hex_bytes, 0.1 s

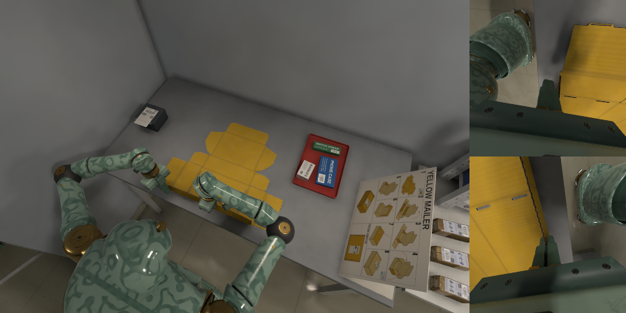R -126 966 341, 1 100 1, -43 1 -90, 3. L -341 987 416, 26 93 -26, 57 7 82, 0. Base. Camera 1029, -3 86 51, 100 4 0

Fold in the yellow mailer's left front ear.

800800800800800800FF77E58648098047FE842FFF800800800
